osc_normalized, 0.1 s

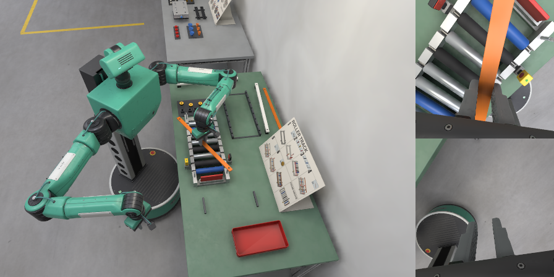R 489 -479 192, 0 0 -100, -2 -100 0, 22. L 492 38 186, 0 0 -100, -37 -93 -1, 19. Base. Camera 908 -717 1350, -28 54 -80, 87 49 3

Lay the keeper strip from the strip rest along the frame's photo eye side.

[0.000, 0.000, 0.000, 0.000, 0.000, 0.000, 0.59, -0.095, 0.053, 0.011, 0.001, 0.001, -0.123, 1.00, 0.000, 0.000, 0.000]
